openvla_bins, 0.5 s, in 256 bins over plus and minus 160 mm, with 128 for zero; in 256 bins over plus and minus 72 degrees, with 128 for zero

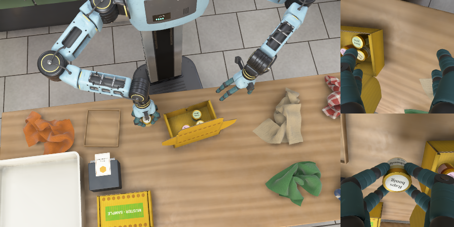R -94 24 1356, 6 48 87, 96 -28 9, 19, tips 19 -18 129, 19 17 130, -19 18 130, -19 -19 130. L 262 -91 1362, -23 42 88, 91 -22 34, 112, tips 19 66 131, 19 -66 131, -19 -66 132, -19 66 131. Base. Camera 1411, -2 -33 -94

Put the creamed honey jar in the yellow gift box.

219 112 134 128 128 128 9 128 128 128 128 128 128 128 128 128 128 128 128 129 128 128 128 128 128 255 128 128 128 128 128 128 128 128 128 128 128 128 128 128 128
